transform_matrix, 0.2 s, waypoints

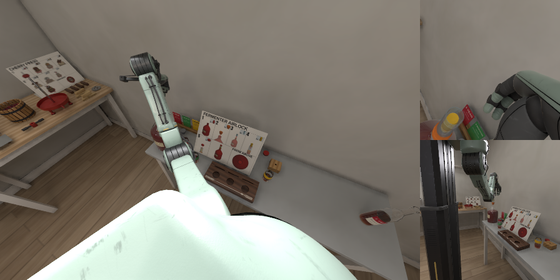R 270 712 412, -1 6 -100, 60 80 4, 46, tips 19 24 149, 31 89 150, 8 89 150, -13 49 79. Camera 77 59 861, 39 48 -79, 78 -63 0
matrix: -0.803 0.596 -0.006 0.270 0.595 0.802 0.059 0.712 0.040 0.044 -0.998 0.412; gripper: 0.046; thumb: 0.019 0.024 0.149; index: 0.031 0.089 0.150; middle: 0.008 0.089 0.150; ring: -0.013 0.049 0.079

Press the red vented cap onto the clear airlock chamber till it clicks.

matrix: -0.843 0.538 0.004 0.311 0.538 0.842 0.048 0.676 0.022 0.043 -0.999 0.415; gripper: 0.058; thumb: 0.019 0.017 0.149; index: 0.031 0.094 0.150; middle: 0.008 0.094 0.150
